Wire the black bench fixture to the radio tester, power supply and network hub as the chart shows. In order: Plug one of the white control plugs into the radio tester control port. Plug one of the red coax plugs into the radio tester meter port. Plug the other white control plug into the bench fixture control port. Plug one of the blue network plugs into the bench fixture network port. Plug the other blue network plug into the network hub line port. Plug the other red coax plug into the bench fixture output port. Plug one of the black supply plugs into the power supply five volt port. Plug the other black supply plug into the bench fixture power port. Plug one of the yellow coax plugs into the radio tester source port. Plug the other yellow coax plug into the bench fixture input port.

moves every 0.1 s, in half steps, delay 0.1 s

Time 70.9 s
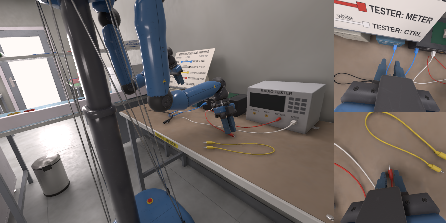C519 R563600425516593466410500457024e486543402 L518555540534591523557500418024e436543497

R498512501
hold
hold
R500504500501500502476
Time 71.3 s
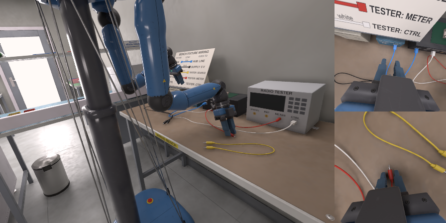C519 R563602425516593466410500457024e486543402 L518555540534591524557500418024e437543497

hold
hold
R497504499500500500500
hold
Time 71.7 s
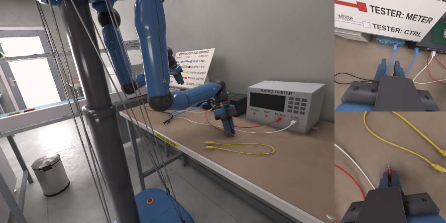C519 R564602425516593466410500457011e487543402 L518555540534591523557500418024e436543497

hold
hold
hold
R498482501501498502500
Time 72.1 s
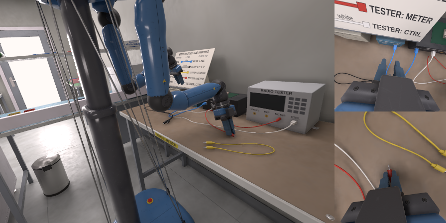C519 R564602425517593466410501457011e486543402 L518555540534591523557500418024e436543497

R498458505502494504500
R500440520503478505500
R499434536504460509500
R498442543507448510500
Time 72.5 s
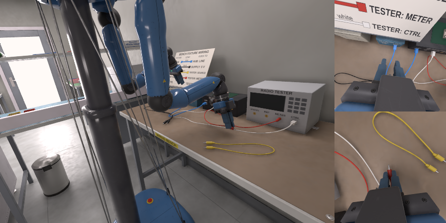C519 R563592428518594470416498446011e486543402 L518555540534591523557500418024e437543497

R499454545507444510500
R498466547506444508500
R499472549505444506500
R499478549506444504500
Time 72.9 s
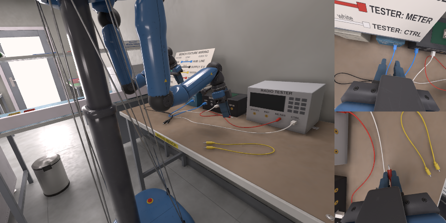C519 R563583438521596483447497415011e487543402 L518555540534591523557500418024e436543497

R500482551506442504500
R498488552504442500500
R498492552505444497500
R501494553505444496500
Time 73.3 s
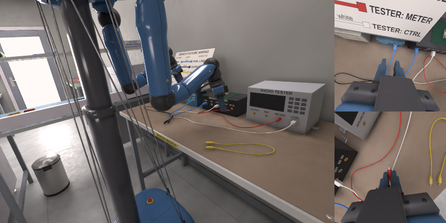C519 R562579450525597497489500401011e488543403 L518555540534591523557500418024e436543497

R502496556504442494500
R504502560503444492500
R508508563504444489500
R509518571504446489500
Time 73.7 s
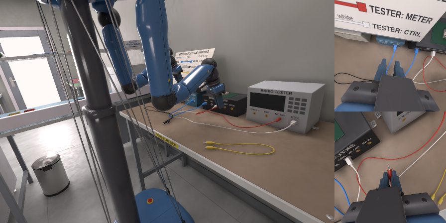C519 R563579463528595511533501405011e490543404 L518555540534591523557500418024e436543497

R513526575503454488500
R521536578503470492500
R528542573503488496500
R526538554
